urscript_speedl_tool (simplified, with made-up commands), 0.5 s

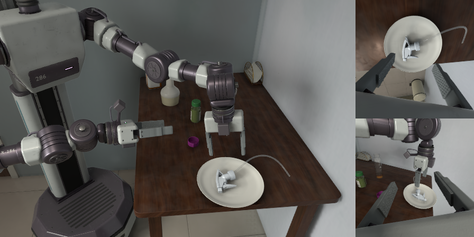R -39 485 649, 95 8 29, 29 -41 -86, 88. L 154 586 654, 16 98 -7, 97 -17 -17, 89. Camera 1471, 0 57 82, 100 0 0

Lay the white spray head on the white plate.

halt
